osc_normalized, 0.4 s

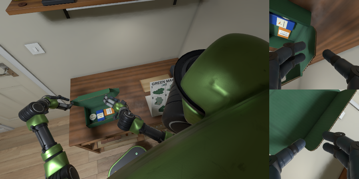R 468 -164 1039, 98 10 -16, 6 66 75, 30, tips 0 -24 145, 12 23 146, -12 22 146. L 639 47 997, 2 -58 -82, 100 3 1, 29, tips 0 24 145, 12 -23 147, -12 -23 146. Base. Head -41 57. Camera 85 -46 1709, 40 -36 -84, -66 -75 0

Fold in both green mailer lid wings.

[0.002, -0.145, 0.051, -0.270, 0.232, 0.224, 0.53, 0.000, 0.000, 0.000, 0.000, 0.000, 0.000, 0.000, 0.000, 0.000, 0.000, 0.000, 0.000, 0.000, 0.000, 0.000, 0.53, 0.000, 0.000, 0.000, 0.000, 0.000, 0.000, 0.000, 0.000, 0.000, 0.000, 0.000, 0.000, 0.000, 0.000]
